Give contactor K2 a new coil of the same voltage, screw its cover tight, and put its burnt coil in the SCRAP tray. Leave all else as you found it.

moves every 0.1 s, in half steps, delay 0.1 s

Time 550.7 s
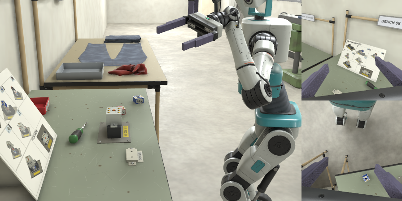C519 R552549674500600500474500403128e605496724 L515548541418525448443473578128e596590537

L479566508514496492500e528488488
L484562505513494494500e524486490
L488560503511492495500e521486492
L489558502511492495500e518486491
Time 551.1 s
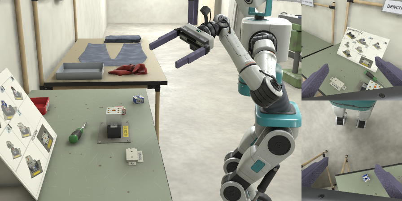C519 R552549674500600500474500403128e605496724 L511562543422534448438469572128e601587534

L491554501511492498500e516486492
L494550501510494496500e515488493
L496548500510494496500e513488494
L498544501508494497500e511488495
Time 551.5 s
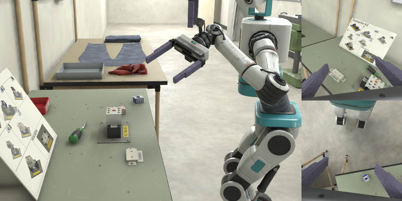C519 R552549674500600500474500403128e605496724 L509574543426540446433466566128e605584533

L498538501506494499500e509490495
L501534502505496497500e507490496
L501530502503496498500e507492496
L500524500504498500500e506494499
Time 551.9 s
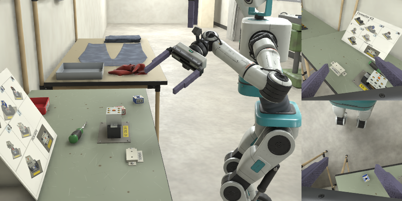C519 R552549674500600500474500403128e605496724 L509583544429544445430464561128e606582532

L500518500503498498500
L502512499502498499500
L501508502
hold
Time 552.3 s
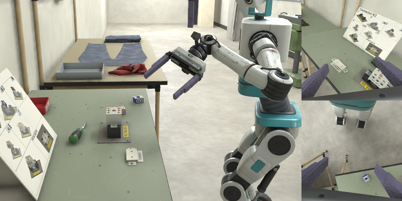C519 R552549674500600500474500403128e605496724 L509586544430545445429463560128e607582532

hold
hold
L500500500502500499500
L500502500
L499506503504500500500
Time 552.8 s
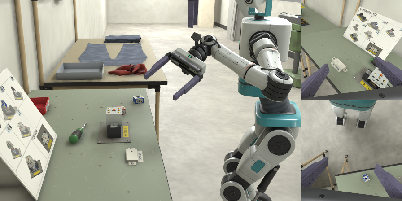C519 R552549674500600500474500403128e605496724 L509587544430546445429463559128e607582532

L498510508506500499500
L498512513508502497500
L499516517510502496500e493510504
L497520521514502496500e489510505
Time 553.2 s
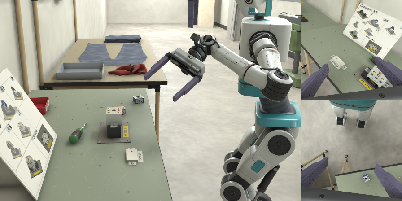C519 R552549674500600500474500403128e605496724 L509589546430549448429461558128e606583532

L496520524517502497500e489510505
L497522530518504496500e490514506
L496522535520504495500e485514507
L495524541522506494500e484512508
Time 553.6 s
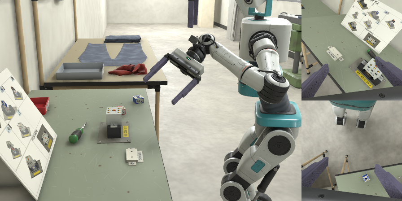C519 R552549674500600500474500403128e605496724 L508594552431558456428456554128e603585533

L494524548522506494500e481510507
L496522554524508492500e479512508
L497518560525508491500e476516510
L498518565527510490500e473518514
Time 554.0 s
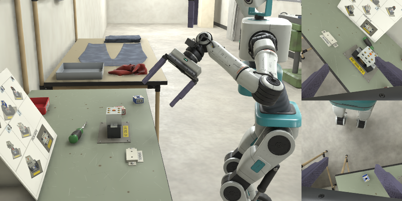C519 R552549674500600500474500403128e605496724 L507599563433568471428451549128e598588535

L499514571527512490500e472512512
L502510576524514490500e470508512
L503506578523516488500e466506514
L503504578518522487500e463504516
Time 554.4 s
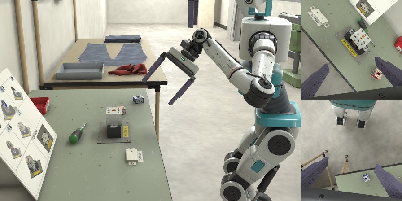C519 R552549674500600500474500403128e605496724 L508602579437577491428447546128e591589538

L505502577510528486500e463498513
L508500573504532488500e463494513
L509498567500536488500
L511498564497538488500
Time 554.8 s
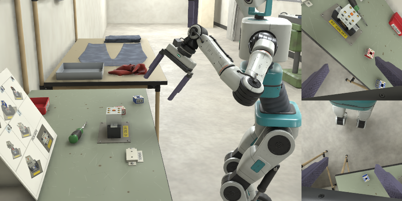C519 R552549674500600500474500403128e605496724 L509602594444583507433451555128e585588540

L515496559497540488500e468478508
L518492555496540490500e470474509
L519490549496538490500e472472508
L521488546495536489500e472470508
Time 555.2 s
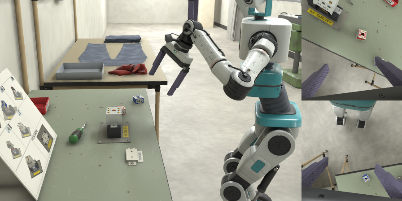C519 R552549674500600500474500403128e605496724 L512601607456588519449458575128e577584543

L521488538494534490500e475466506
L524486535495534491500e478464506
L525484529495534491500e483464503
L525484522495532491500e488462500
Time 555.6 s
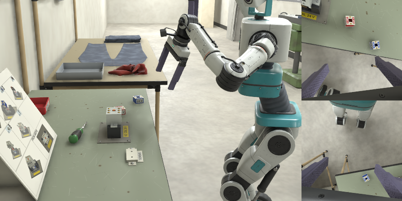C519 R552549674500600500474500403128e605496724 L518598617471592525471467590128e570574545

L525484517495530491500e488464503
L524482516496528490500e491464501
L523480511497526492500e494462501
Re499500498 L523480507496524493500e497464499
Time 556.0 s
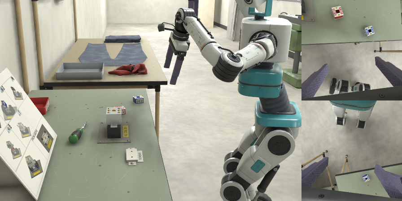C519 R552549674500600500474500403128e605496724 L524594621483595526490472595128e568566546

L524482504497522492500e497466499
Re501498502 L521480503497520492500e502466499
L519480500499518494500e503466501
L519480500500518493500e505472497
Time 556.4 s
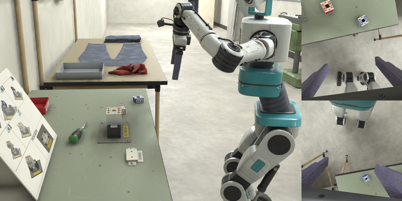C519 R552549674500600500474500403128e605496724 L529590621492596526505474597128e568558546

L518480498500516493500e505476497
L517482497500514496500e504474500
L517482497500512496500e506476499
L514482496501510494500e506478499
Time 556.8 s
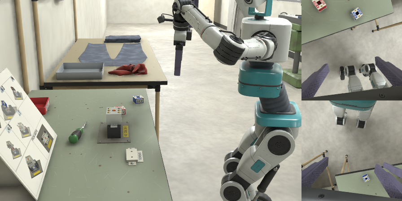C519 R552549674500600500474500403128e605496724 L532586621499596526514474596128e568554545

L512484497502508496500e510480496
L512486497502508496500e510482496
L510486496502508496500e506486499
L508488497502506496500e506486499
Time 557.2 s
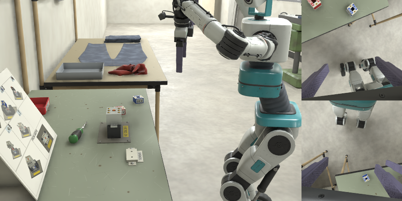C519 R552549674500600500474500403128e605496724 L536582620504596528521472594128e570549545

L506490499502504499500
L506492499502504499500
L506494499
hold
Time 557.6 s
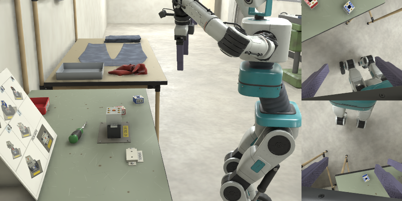C519 R552549674500600500474500403128e605496724 L537580620507596529523470593128e571548544

L500498500500502500500
Le503490501
hold
hold
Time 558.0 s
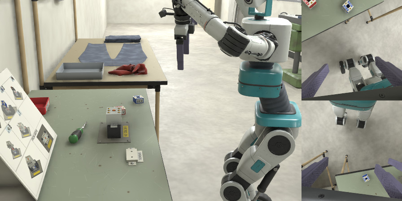C519 R552549674500600500474500403128e605496724 L537580620507595529524470592128e572546544

hold
B500500501
B501500506
B502500513
B503500521
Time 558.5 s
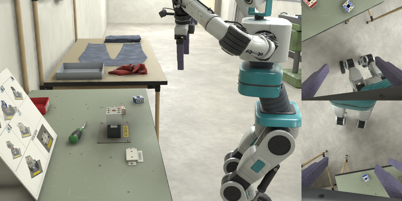C519 R551549673500600500476500403128e604496724 L537580618507595529523470593128e574546543

R499500498 L501500497 B504500529
B504500536
B505500543
B507500549
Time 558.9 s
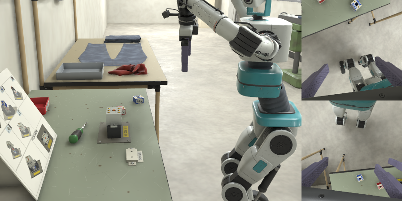C519 R549549664500600500485500401128e595496719 L540580608504595530514470594128e585546536

B508501555
B508501560
R501500497 L501502497500498500500 B508501565
L502500499 B509500570
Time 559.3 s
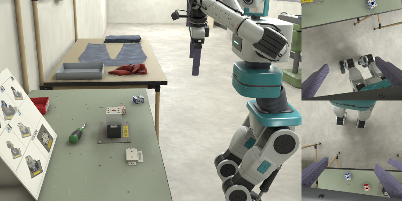C519 R546549648500600500503500400128e582496710 L548580591499595530497470595128e606547528

B510500574
L500500500 B510501577
B510501579
B510501580
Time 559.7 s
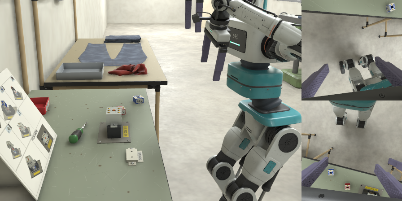C519 R548549626500600500526500403128e568496694 L562580572492595529474470592128e634547524

B511501581
R500500500 B511501581
B510500580
B510500579
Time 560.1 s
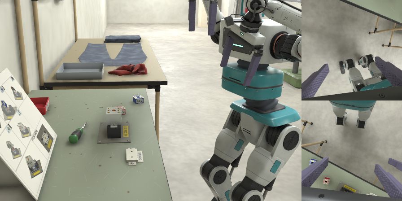C519 R555549604500600500549500413128e557496675 L583580555485595526452470583128e664547526

B510501577
B510501574
B509501570
B509501566
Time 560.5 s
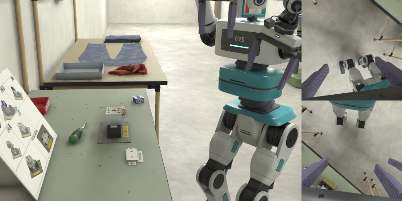C519 R567549585500600500568500427128e552496655 L605580544479595521434470569128e690547535

B508500561
B507500555
R498500501 L498500501 B506500550
B506500544
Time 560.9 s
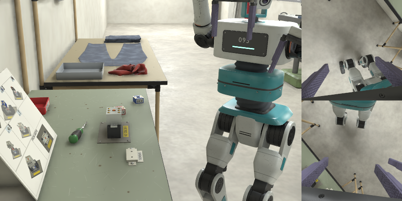C519 R578549573500600500581500441128e551496640 L624580540475595517423470556128e708547546

B505500537
B504500529
B503500522
B502500514
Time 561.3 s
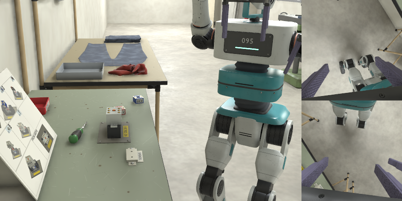C519 R585549567500600500586500449128e552496632 L634580539474595515418470548128e716547552

R498500501 L497500499 B501500507
B504500502
B512500500
B523500500
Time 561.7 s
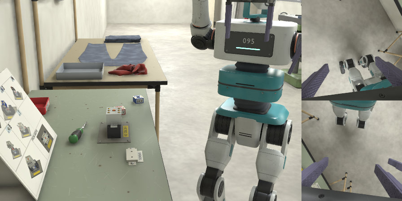C519 R587548565500600500587500451128e551496628 L636579538473595514416470546128e717546552

L498502497502502499500 B533500500
B542500500
B550500501
B557500501
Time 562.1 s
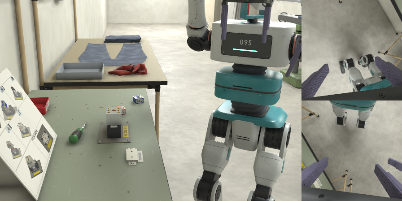C519 R579548551500600500587500451128e542496613 L628580524474595514417470546128e708546536

B562500501
B564501501
B565501501
B564500501
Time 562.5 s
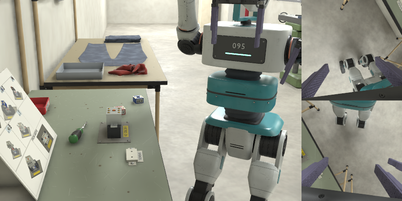C519 R566549526500600500588500452128e528496587 L615580499474595514416470546128e695546511

B561500501
B557500501
B551500501
B543500501
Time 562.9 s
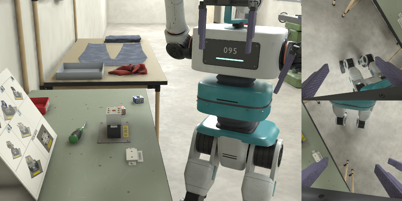C519 R553549503500600500588500452128e516496565 L602580476474595514416470546128e683546489

B535500501
B525500500
B515500500
B505500499
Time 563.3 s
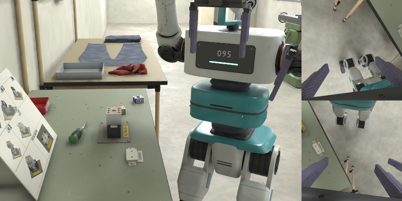C519 R547549490500600500588500452128e510496554 L596580463474595515416470546128e677546478

B501500494
B503500484
B507500474
B510500465
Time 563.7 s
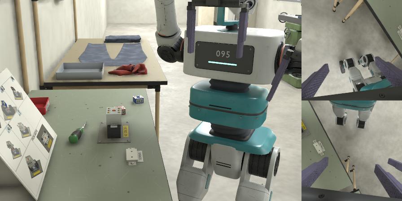C519 R544548490500600500586500449128e509496556 L592580462474595515418470548128e672546473

R497500499 B513499456
L498500501 B515499448
R496500500 B516499441
L497500499 B518499435
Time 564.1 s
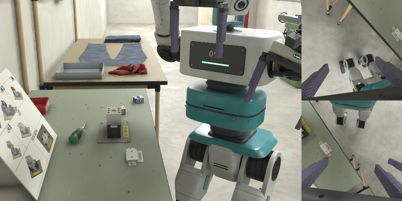C519 R528549492500600500578500437128e503496563 L571580457477595519426470560128e651546455

B519499430
B520499426
B521499423
B521498422
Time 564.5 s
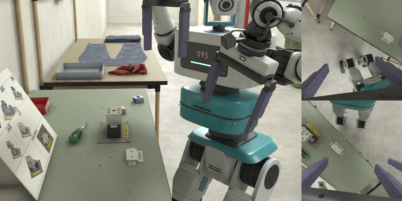C519 R505549498500600500562500422128e496496573 L540580454482595524441470575128e616546435

B521498422
B521498423
B520499425
B519499428
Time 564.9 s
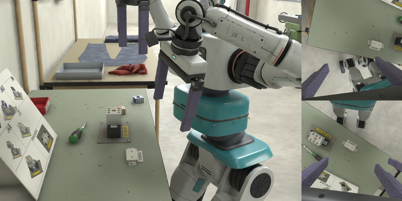C519 R483549511500600500542500409128e493496586 L506580460488595527460470587128e576546423

B518499433
B516499439
B515499446
B513499454
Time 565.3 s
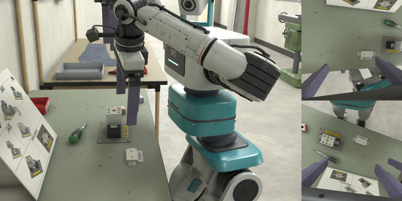C519 R468549526500600500522500403128e492496597 L480580471494595529479470593128e542546421

B510500462
R502500499 L502500499 B507500471
B505500481
B503500491
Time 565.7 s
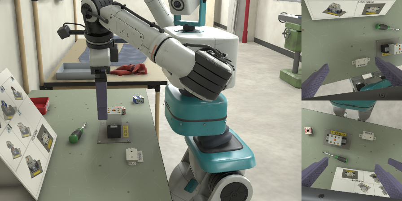C519 R461549535500600500512500401128e492496602 L467580479497596529489470595128e526546422

L501500497
hold
R502500499
hold
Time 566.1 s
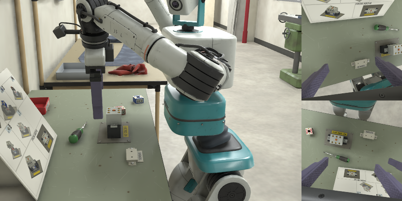C519 R460549535500600500511500401128e492496602 L466580479497595530490470595128e526546422

hold
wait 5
R495516503500510500496
R486534508500524500488
R477556512500542500500
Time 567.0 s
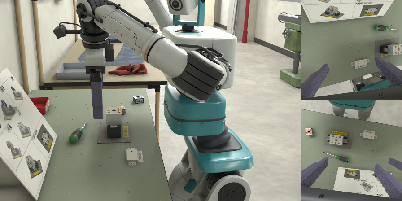C519 R460551536500600500505500400128e492496603 L466580479497595530490470595128e525546422

R470572516500558500478e496500512
R468584520500566500500
R465588519500568500491e478512514
R463592520500568500500e471520511
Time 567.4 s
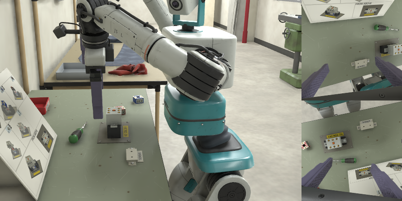C519 R453568540500600500461500408098e489498605 L466580479497595530490470595128e525546422

R463592520500570500490e467524511
R465590519500570500500e469524507
R465590519498568501490e465528508
R466592521501568502500e454540512
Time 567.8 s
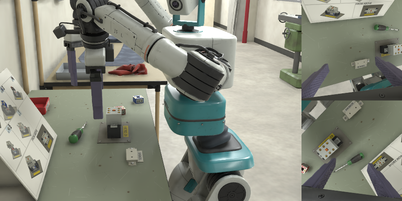C519 R445588544501600500420500440078e481504607 L466580479497595530490470595128e525546422

R463592520501570502491e448548515
R465592519498568501500e450554514
R468590517498562501500e453558515
R478586514500548500500e455558511
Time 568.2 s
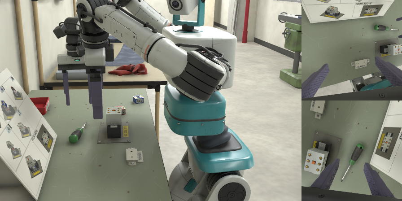C519 R437609549500600500401500488068e470516610 L466580479497595530490470595128e525547422

R487580506500530500500e466548502
R496560500501514502500e481532495
R500538500501504502497e488524500
R500518500498500501497e493514504
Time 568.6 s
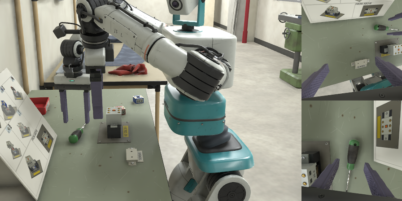C519 R435625550500600500400500508068e464525610 L466580479497595530490470595128e525546422

R500504500498500501497e498504504
hold
hold
hold
